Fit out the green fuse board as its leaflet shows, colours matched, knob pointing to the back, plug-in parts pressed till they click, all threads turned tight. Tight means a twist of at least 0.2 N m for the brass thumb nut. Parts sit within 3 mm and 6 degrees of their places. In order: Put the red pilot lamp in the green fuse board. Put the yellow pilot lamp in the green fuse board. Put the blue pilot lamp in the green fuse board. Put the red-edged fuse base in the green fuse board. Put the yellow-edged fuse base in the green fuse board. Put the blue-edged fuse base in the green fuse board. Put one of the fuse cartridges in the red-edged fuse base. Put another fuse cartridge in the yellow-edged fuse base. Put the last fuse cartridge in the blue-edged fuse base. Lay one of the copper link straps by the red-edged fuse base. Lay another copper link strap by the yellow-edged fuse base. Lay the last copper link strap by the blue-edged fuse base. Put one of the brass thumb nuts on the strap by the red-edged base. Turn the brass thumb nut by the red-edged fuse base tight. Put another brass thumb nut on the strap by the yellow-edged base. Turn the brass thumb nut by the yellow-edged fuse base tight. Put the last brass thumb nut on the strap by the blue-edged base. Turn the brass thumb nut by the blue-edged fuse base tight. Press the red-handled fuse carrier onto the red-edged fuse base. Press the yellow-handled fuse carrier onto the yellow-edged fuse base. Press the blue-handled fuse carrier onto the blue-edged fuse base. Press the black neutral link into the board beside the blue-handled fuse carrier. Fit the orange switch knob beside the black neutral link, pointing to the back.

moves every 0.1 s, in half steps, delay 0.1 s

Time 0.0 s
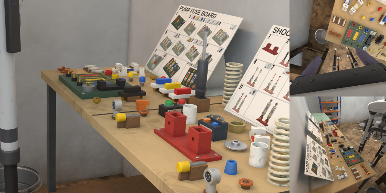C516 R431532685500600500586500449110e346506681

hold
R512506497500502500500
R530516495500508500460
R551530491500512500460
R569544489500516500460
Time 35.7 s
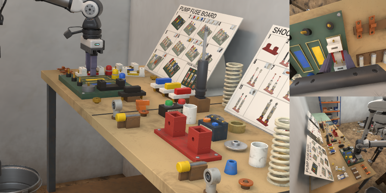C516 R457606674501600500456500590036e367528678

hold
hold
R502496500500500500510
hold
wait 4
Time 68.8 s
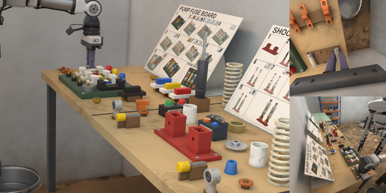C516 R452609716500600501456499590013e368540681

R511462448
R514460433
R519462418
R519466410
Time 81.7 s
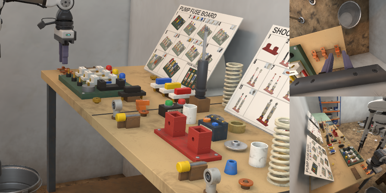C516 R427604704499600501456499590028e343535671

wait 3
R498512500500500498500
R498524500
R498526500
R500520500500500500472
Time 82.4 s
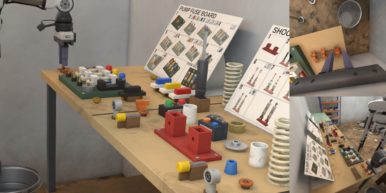C516 R427607704500600500456500590028e343537671

R500512498
R500508500
hold
hold
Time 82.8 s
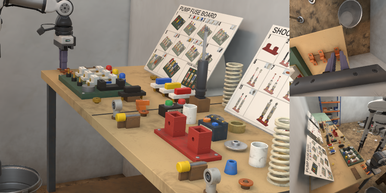C516 R427609704500600500456500590013e343538671

hold
R504486489e498498498
R510470473
R521460448
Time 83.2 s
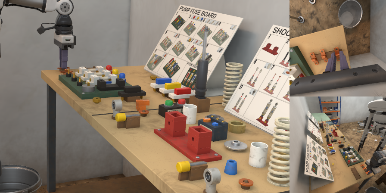C516 R428606702500600501456500590013e342537671

R531460426
R537464410
R538468404
R539474407
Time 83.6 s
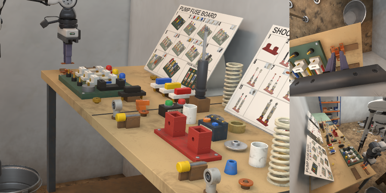C516 R435598683500600501456499590013e345530671

R536480414
R528490430
R520498451500500500500
R510504473
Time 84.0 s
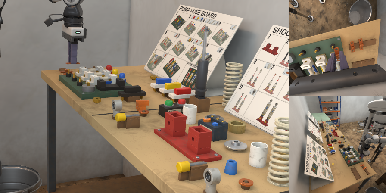C516 R441596668500600501456499590013e351527673

R504508491
R500506500
hold
hold
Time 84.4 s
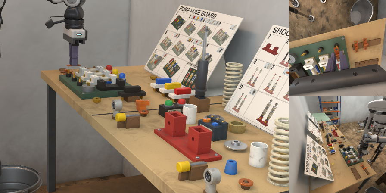C516 R442597667500600501456499590013e352527673

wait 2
R500506500
R500512500
R500514500
R500512500
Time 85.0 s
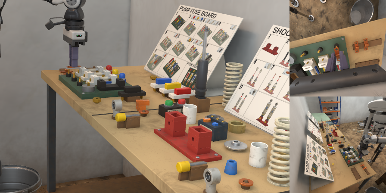C516 R442598667500600501456499590013e352528673

R500514500
R500516500
R500516500
R500514500
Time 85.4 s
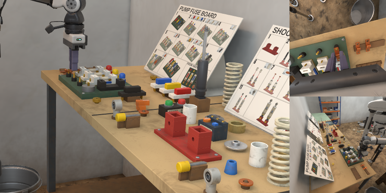C516 R442602667500600501456499590013e352529674

R500512500
R500508500
R500504500
hold
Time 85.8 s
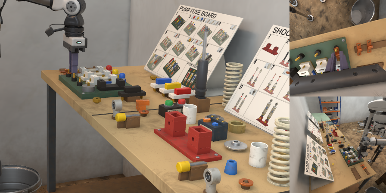C516 R442604667500600501456499590013e352530674

hold
R500502500500500500511
hold
hold
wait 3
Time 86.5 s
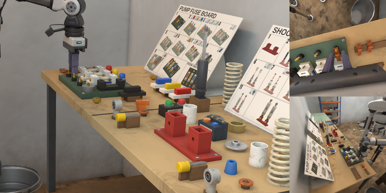C516 R442604667500600501456499590024e352530674

R500490500
R500474502
R495466515
R485470536
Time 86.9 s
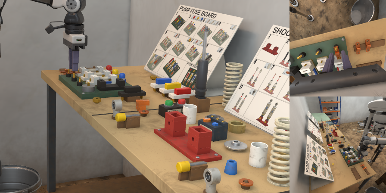C516 R442600668500600501456499590024e352529674

R476484557500498500500
R469500574500496500500
R468512579498496500500
R471518574500496500500
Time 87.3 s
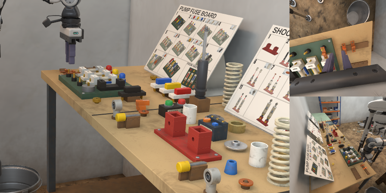C516 R435598683500600500454500589024e346530671

R476522560
R483522543500498500500
R491518525
R496514509
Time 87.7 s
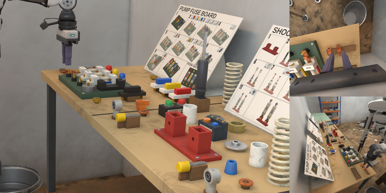C516 R432602692500600500453500588024e344532671

R500508502
R500504500
hold
hold
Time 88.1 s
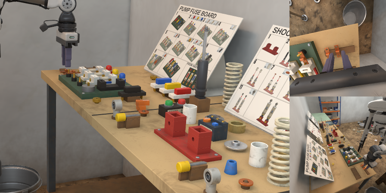C516 R431604693500600500453500588024e344534671

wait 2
R500512500
R500522500e501518504
R500524500
R500518500500500500476
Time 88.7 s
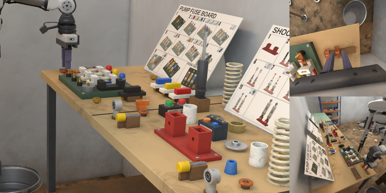C516 R431607693500600500453500588024e344536672

R500512500
R500508500
hold
hold
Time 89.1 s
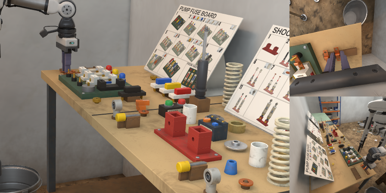C516 R431609693500600500453500588014e344537672

hold
R504484491
R510466479
R516454462
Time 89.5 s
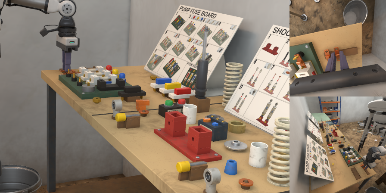C516 R432606691500600500453500588013e344535672

R524452443500502500500
R531454428
R535460418500502502500
R538470414500502500500
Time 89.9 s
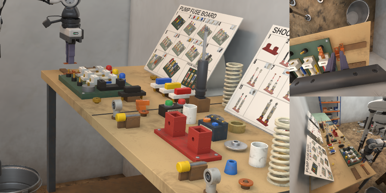C516 R438597679500600501454499589013e346530672

R540480411500504500500
R537490416
R533500425498502500500
R524510443
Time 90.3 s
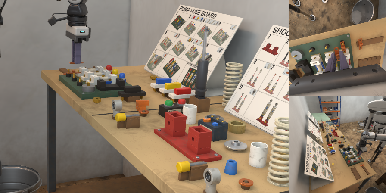C516 R447594658500600501456499590013e358524674

R516518462
R508516482
R503512493
hold
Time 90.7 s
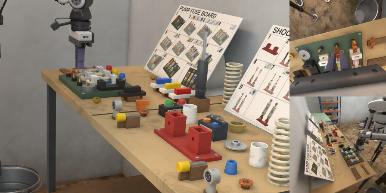C516 R449597653500600500456500590013e362524676

hold
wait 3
R498506502
R498512502
R500514500
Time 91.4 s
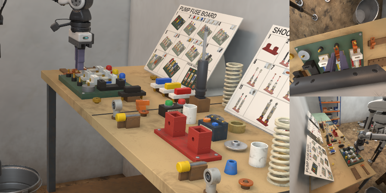C516 R449597653500600500456500590013e362525676

R500512500
R500514500
R500516500
R500516500
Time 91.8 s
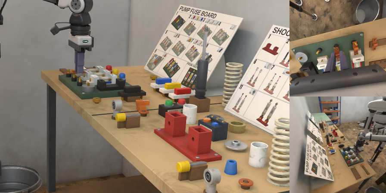C516 R449601653500600500456500590013e362527676

R500514500
R500512500
R500508500
R500504500
